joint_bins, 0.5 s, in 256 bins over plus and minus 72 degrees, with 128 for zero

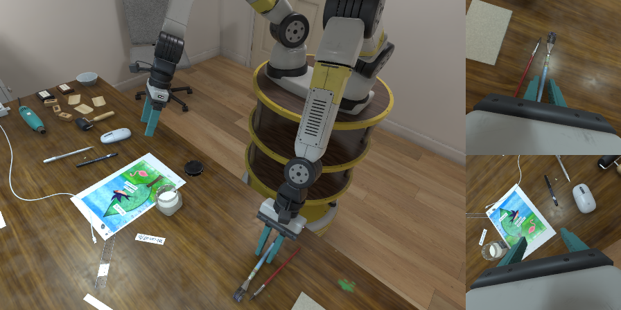R joints 33 40 32 107 -75 27 -102, 686 -264 886, 42 -7 -91, -41 -90 -12, 84. L joints -2 53 -20 101 90 8 89, 704 271 763, 42 5 -91, 12 -99 0, 24. Camera 1031 413 1448, -55 -47 -69, -68 73 5

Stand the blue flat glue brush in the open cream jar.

128 128 128 128 128 128 128 194 128 130 127 126 125 128 132 32
